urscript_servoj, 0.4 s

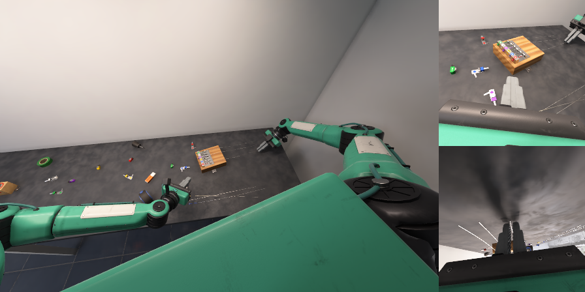R joints 47 59 -79 57 135 -68 -117, 542 -474 19, 0 70 -71, -100 1 1, 5. L joints 64 33 -119 119 155 53 98, 460 -8 114, 65 -60 -47, -68 -73 0, 0. Torso joints 809. Base. Head -22 51. Camera 125 -31 754, 57 -23 -78, -38 -93 0
servoj([0.8130, 1.0285, -1.3764, 0.9932, 2.3536, -1.1906, -2.0362]) # right
rq_move(243) # right
servoj([1.1110, 0.5707, -2.0797, 2.0797, 2.7017, 0.9243, 1.7136]) # left
rq_move(255) # left
set_torso([0.809])
set_base([0.000, 0.000, 0.0000])
set_head([-0.3864, 0.8978])

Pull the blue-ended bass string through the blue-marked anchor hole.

servoj([0.8136, 1.0385, -1.3791, 1.0167, 2.3445, -1.1739, -2.0254]) # right
rq_move(220) # right
set_base([0.000, 0.000, 0.0002])
